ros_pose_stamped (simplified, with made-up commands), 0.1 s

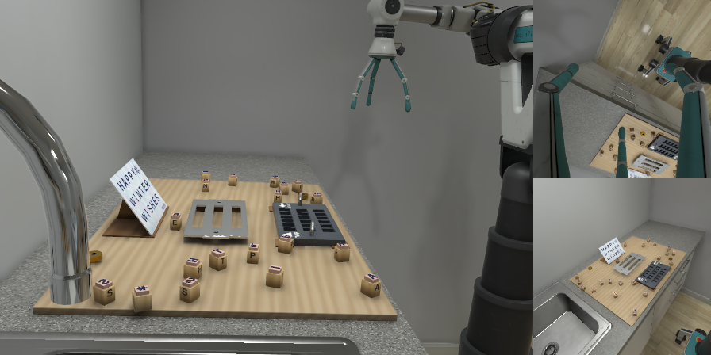R 227 -472 240, 0 0 -100, 0 100 0, 175, tips 0 -96 200, 83 48 200, -83 48 200. Base. Camera 636 959 360, -5 -97 -25, -100 4 5
pose: {position: {x: 0.2271, y: -0.4725, z: 0.2401}, orientation: {x: 0.000, y: -1.000, z: 0.000, w: 0.000}}
gripper: {position: 0.1749}
thumb: {thumb_x: 0.0000, thumb_y: -0.0962, thumb_z: 0.1996}
index: {index_x: 0.0832, index_y: 0.0479, index_z: 0.1996}
middle: {middle_x: -0.0832, middle_y: 0.0479, middle_z: 0.1996}
base: {forward: 0.0000, left: 0.0000, turn_left: 0.000}

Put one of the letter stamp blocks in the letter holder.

pose: {position: {x: 0.2279, y: -0.4723, z: 0.2399}, orientation: {x: 0.002, y: -1.000, z: 0.000, w: 0.000}}
thumb: {thumb_x: 0.0000, thumb_y: -0.0932, thumb_z: 0.1996}
index: {index_x: 0.0807, index_y: 0.0465, index_z: 0.1996}
middle: {middle_x: -0.0807, middle_y: 0.0465, middle_z: 0.1996}
